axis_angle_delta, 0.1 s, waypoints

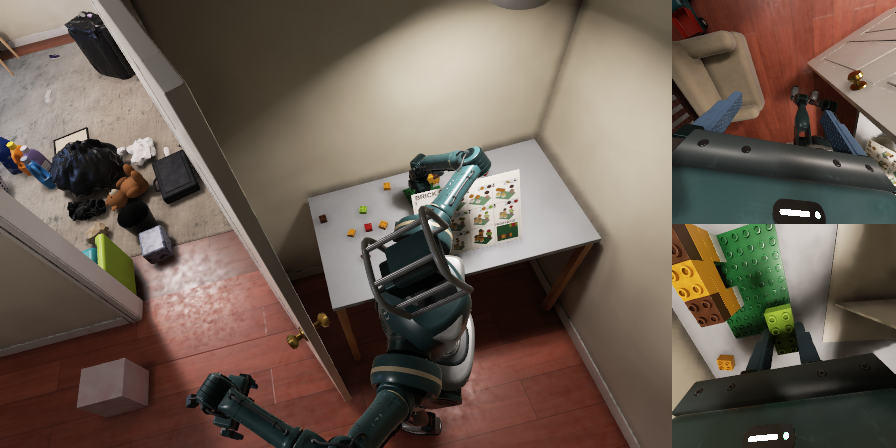R 96 -644 84, 0 0 -100, -53 85 0, 30. L 431 371 490, 0 0 -100, 0 -100 0, 110. Base. Camera -2 508 1625, 23 -52 -82, -97 -20 -14

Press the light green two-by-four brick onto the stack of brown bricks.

right position: 0.0 0.0 -1.2; rotation: 0.85 -0.30 -0.44 0.9; gripper: 0.0
left position: 0.1 -0.4 0.0; rotation: 0.97 0.25 0.00 0.2
base: 0.0 0.0 0.0
